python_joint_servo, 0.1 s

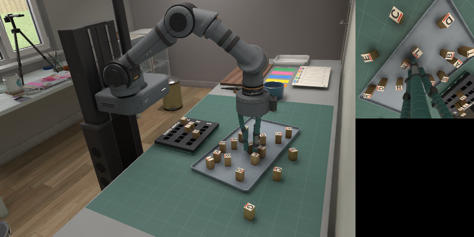R joints 53 -63 50 81 -15 57 13, 589 -47 34, 0 0 -100, -30 -95 0, 24. Torso joints 738. Base. Camera 791 -808 546, -48 76 -44, 87 48 -11
arm.servo_j([0.926, -1.105, 0.864, 1.419, -0.266, 0.999, 0.221])
arm.gripper.move(0.024)
torso.move(0.738)
base.move(0.000, 0.000, 0.000)

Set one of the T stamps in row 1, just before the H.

arm.servo_j([0.922, -1.100, 0.848, 1.420, -0.272, 1.018, 0.215])
arm.gripper.move(0.014)
